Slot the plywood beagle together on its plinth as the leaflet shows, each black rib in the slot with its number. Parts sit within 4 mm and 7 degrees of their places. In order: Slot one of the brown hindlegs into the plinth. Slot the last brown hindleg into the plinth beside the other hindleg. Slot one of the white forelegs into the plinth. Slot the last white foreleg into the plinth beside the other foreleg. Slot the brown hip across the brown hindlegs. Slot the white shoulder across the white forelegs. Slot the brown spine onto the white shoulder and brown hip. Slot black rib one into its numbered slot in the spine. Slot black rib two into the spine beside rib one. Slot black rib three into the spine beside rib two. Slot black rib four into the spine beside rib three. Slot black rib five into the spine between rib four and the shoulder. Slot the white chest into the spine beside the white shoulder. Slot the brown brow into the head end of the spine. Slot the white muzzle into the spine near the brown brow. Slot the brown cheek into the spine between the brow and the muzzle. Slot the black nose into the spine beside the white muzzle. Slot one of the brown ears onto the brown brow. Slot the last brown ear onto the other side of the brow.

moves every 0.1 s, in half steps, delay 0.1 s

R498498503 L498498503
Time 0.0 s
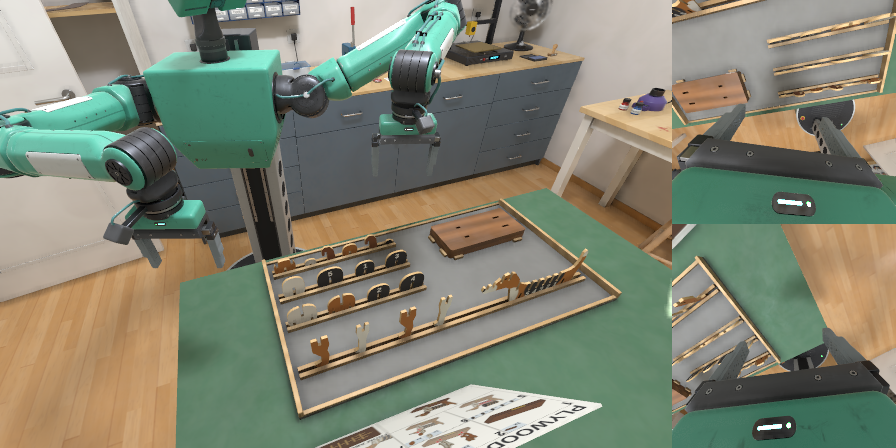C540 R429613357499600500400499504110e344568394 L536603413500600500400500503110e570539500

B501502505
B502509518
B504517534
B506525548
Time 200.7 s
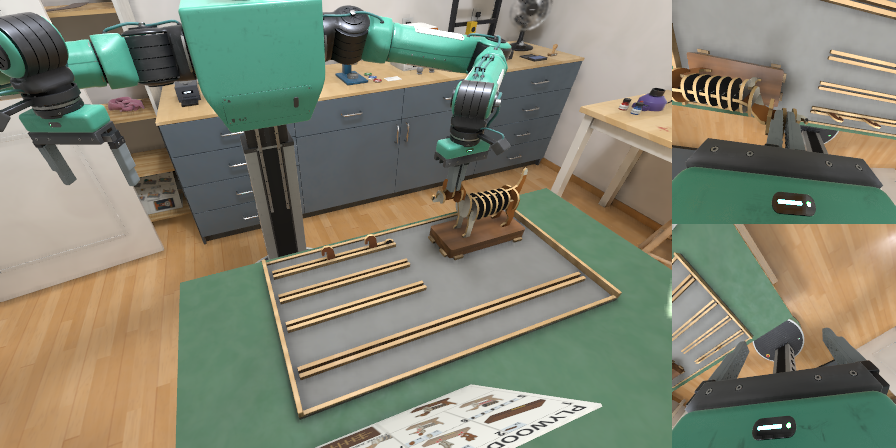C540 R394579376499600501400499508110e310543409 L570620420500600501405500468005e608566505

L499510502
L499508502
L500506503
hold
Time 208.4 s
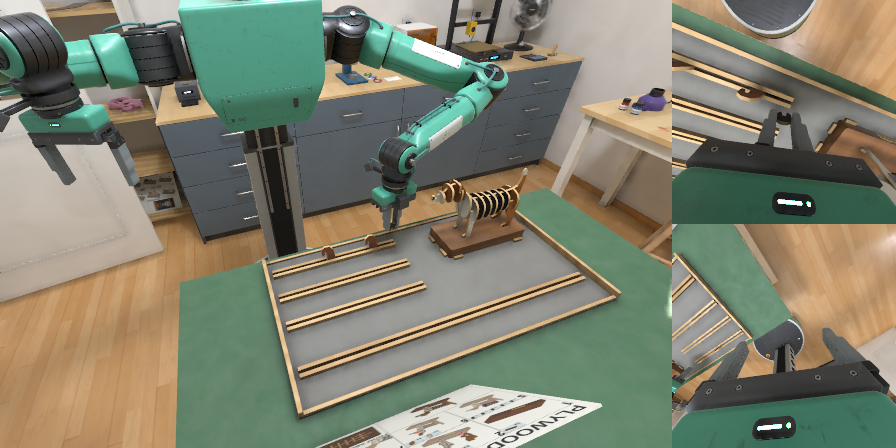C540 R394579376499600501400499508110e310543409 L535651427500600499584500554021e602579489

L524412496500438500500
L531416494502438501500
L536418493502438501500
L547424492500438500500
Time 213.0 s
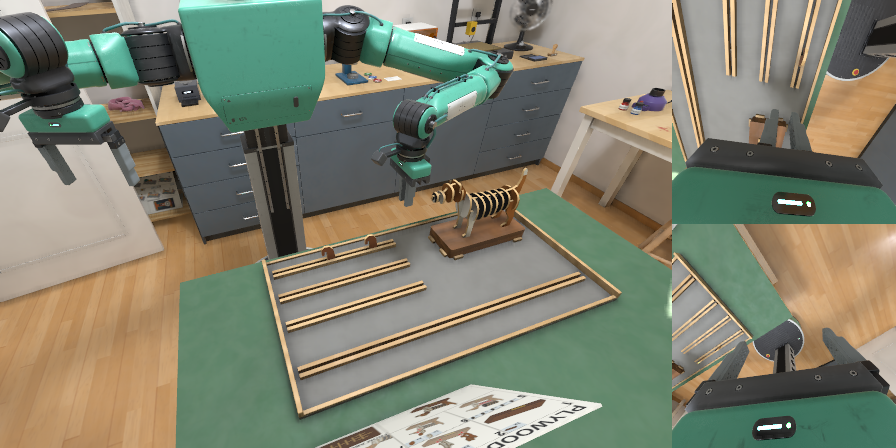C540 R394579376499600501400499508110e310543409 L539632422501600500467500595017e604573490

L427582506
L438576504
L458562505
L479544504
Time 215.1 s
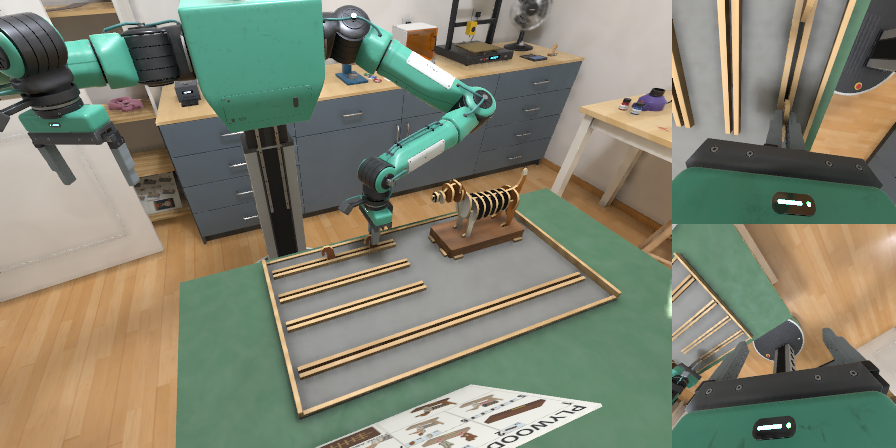C540 R394579376499600501400499508110e310543409 L523664423501600500468500595005e594593480

hold
hold
L502484501
L502466501
L506442502
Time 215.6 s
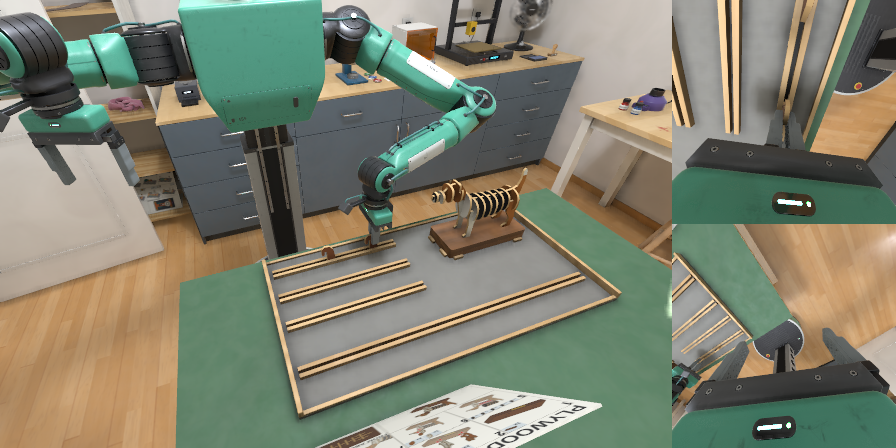C540 R394579376499600501400499508110e310543409 L523663423501600500468500595005e595592480

L516422502
L529404502
L542392502e530436516
L552390503
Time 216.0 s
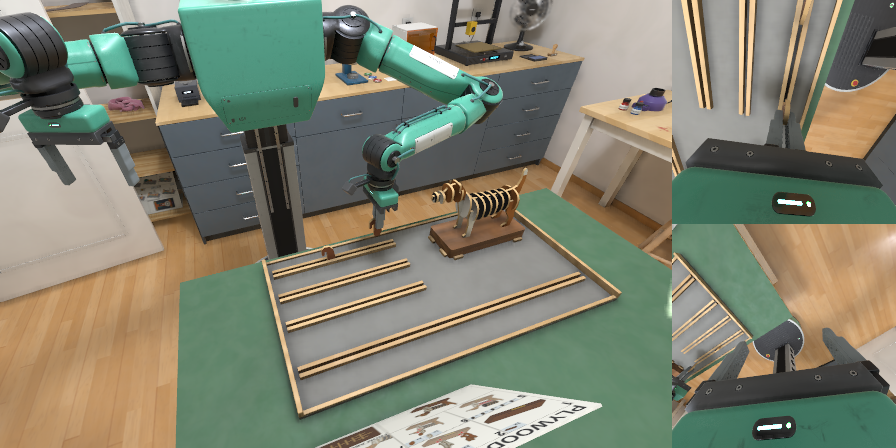C540 R394579376499600501400499508110e310543409 L526646423501600500468501595005e599585482

L560396502
L568402501
L577408503
L586418502
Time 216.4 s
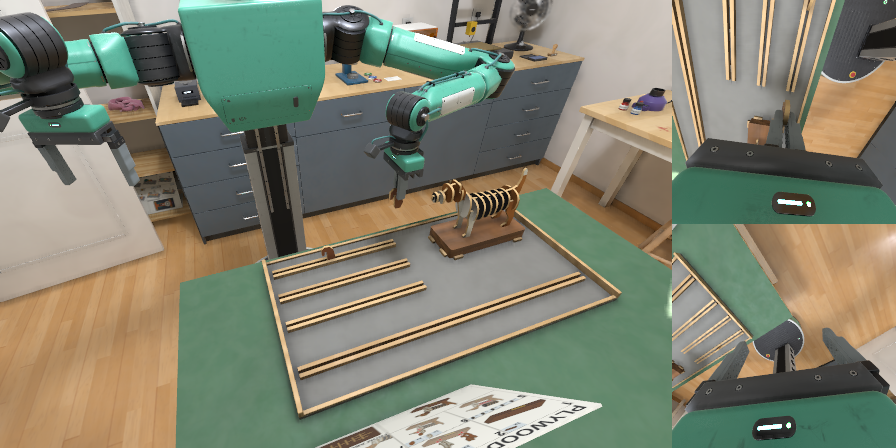C540 R394579376499600501400499508110e310543409 L542621422500600500468500595005e606567492

L596426502
L604442501
L607458501
L597478500
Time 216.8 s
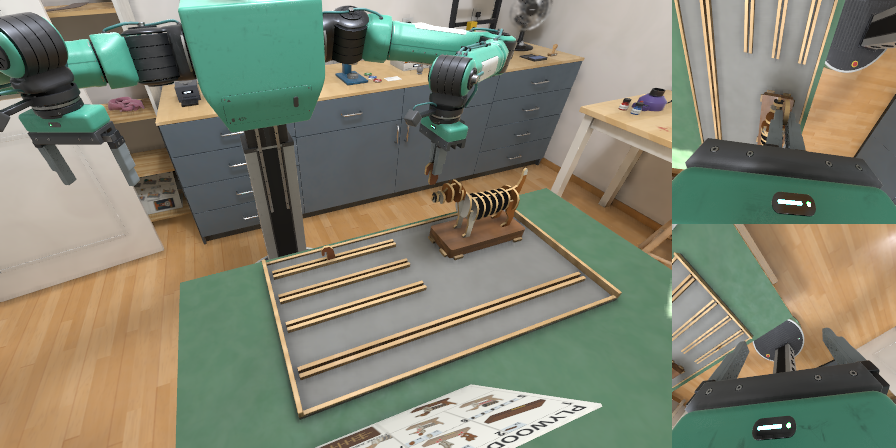C540 R394579376499600501400499508110e310543409 L561607422500600500468500595005e608560502

L581494501
L550510501
L523518500
L507516501
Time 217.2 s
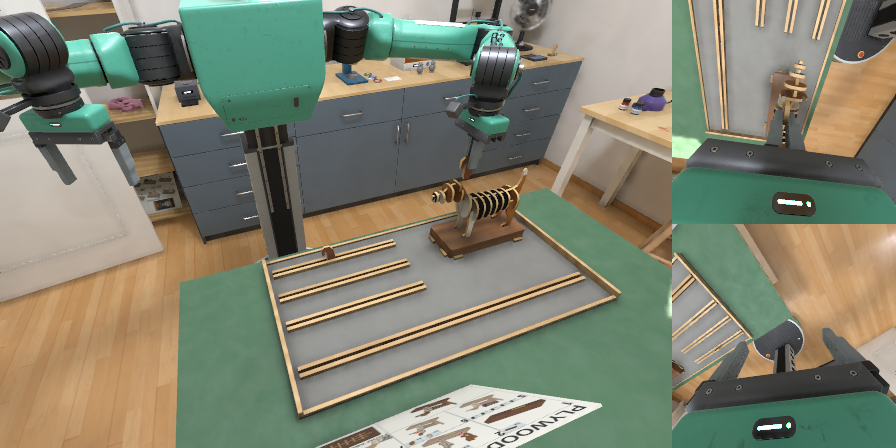C540 R395579376499600501400499508110e310543409 L579606422500600500467500595005e609558510

L500512503
hold
hold
hold
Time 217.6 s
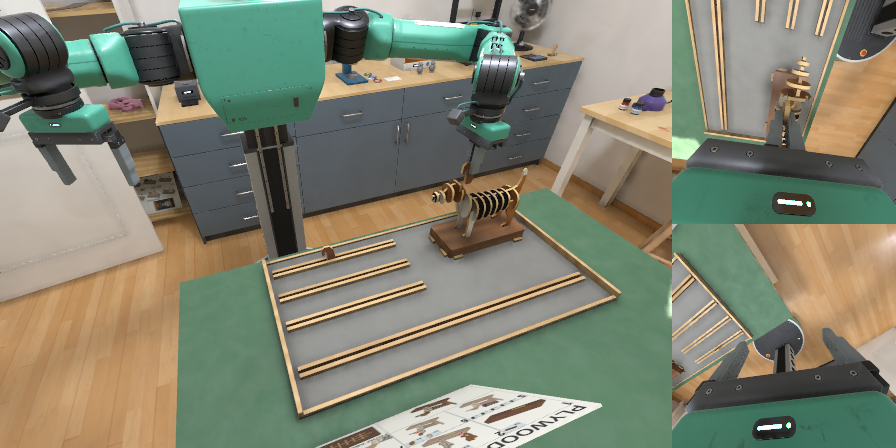C540 R394579376499600501400499508110e310543409 L579609422501600500467500595005e609558510

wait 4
L499500502
L499504502499498502500
L498508503499496502500
L498508503
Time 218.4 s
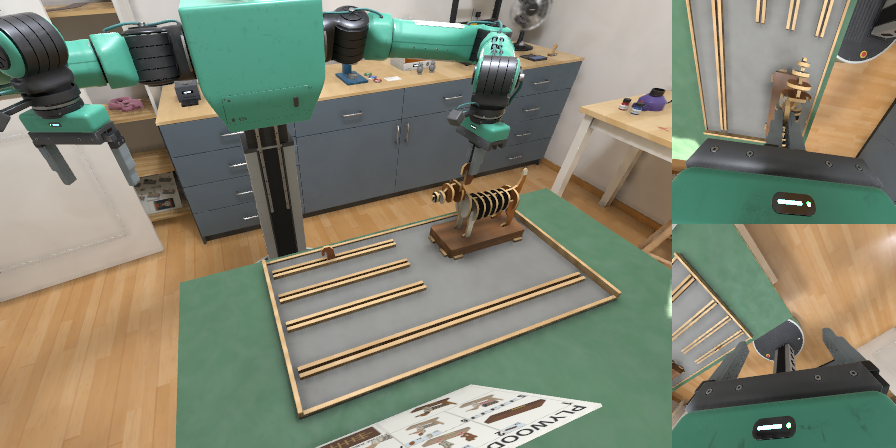C540 R394579376499600501400499508110e310542409 L579609422500600500466500594005e609558511

L499508502
L499508502
L500510503
L500510503
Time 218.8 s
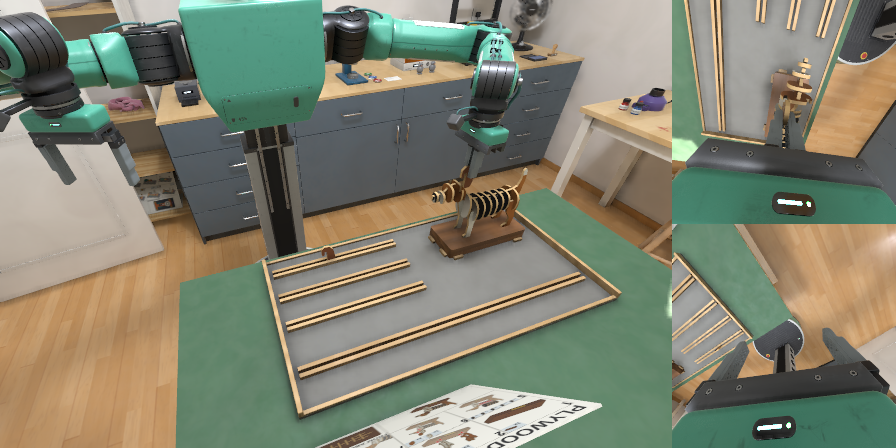C540 R394579376499600501400499508110e310542409 L579612422500600500466500594005e608559511

L499508502
L499508502
L499508502
L499508502
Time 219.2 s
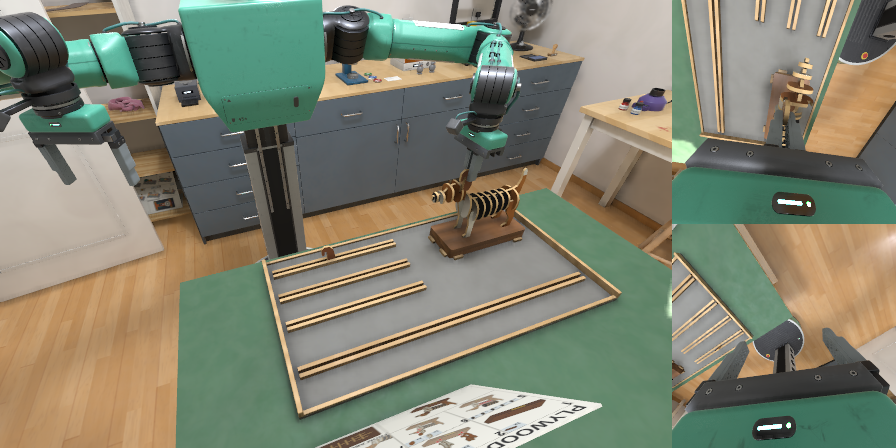C540 R394579376499600501400499508110e310543409 L579614422500600500466500594005e608559511

L499508502
L500508503
L500510503
L499510502
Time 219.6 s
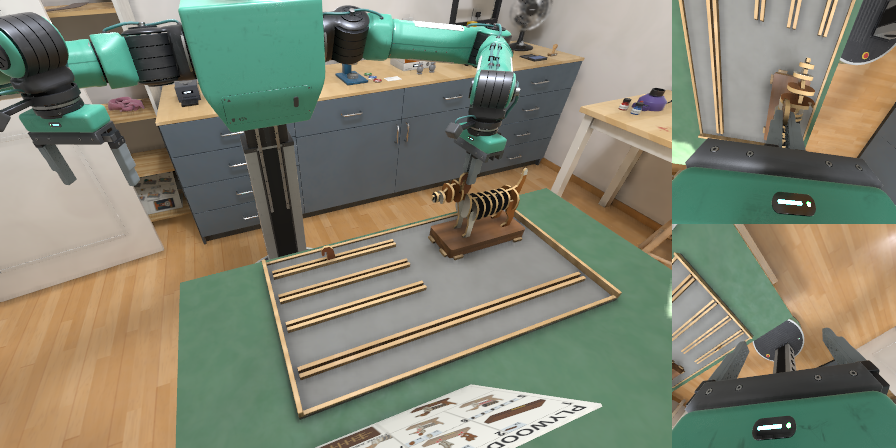C540 R394579376499600501400499508110e310542409 L579616422500600500466500594005e608560511

L499508502
L499508502
L499508502
L499508502
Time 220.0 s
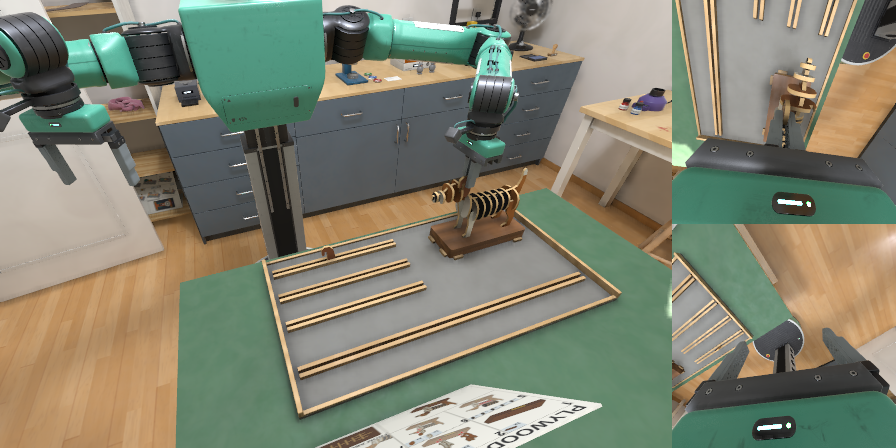C540 R394579376499600501400499508110e310542409 L579619422500600500466500594005e608560511

L500508503
L499508502
L499508502
L498508503499502502500
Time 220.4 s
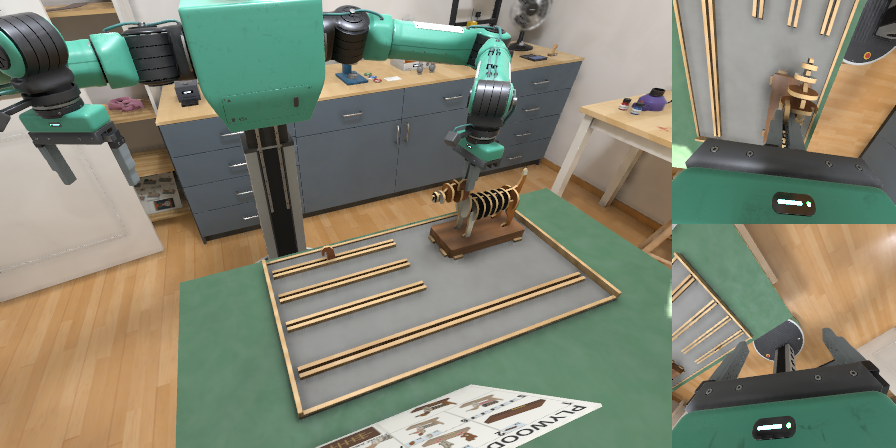C540 R394579376499600501400499508110e310542409 L579621422500600500466500594005e608561511

L498508503
L499508502500502500500
L500508500
L499508502500502500500
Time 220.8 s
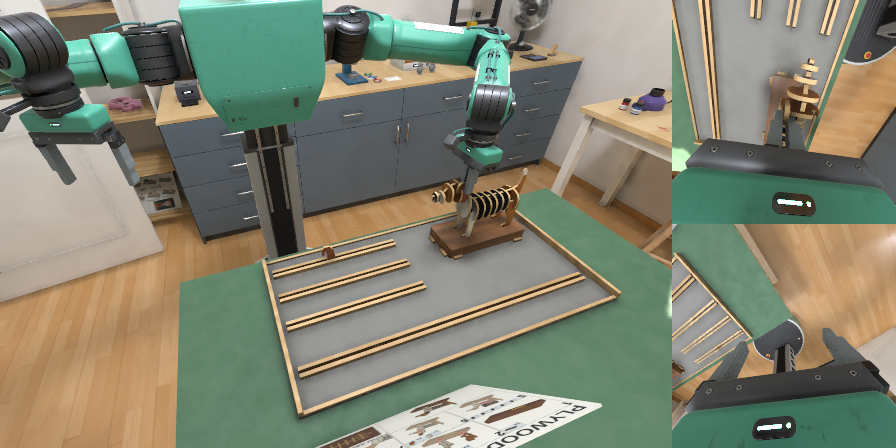C540 R394579376499600501400499508110e310542409 L579623422499600500467500594005e608561511

L499508502e501496496
L499506502
L500502503
hold
